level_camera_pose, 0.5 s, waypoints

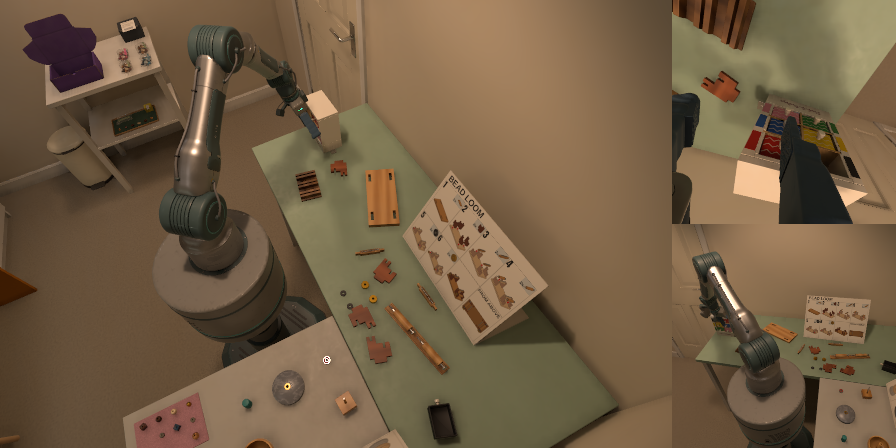R -212 1013 1175, 23 97 11, -44 1 90, 90. Base. Camera 1164, -8 82 56, 100 10 0
R447753544523597511456501590090 B500500500

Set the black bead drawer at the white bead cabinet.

R466763502517598493447515584073
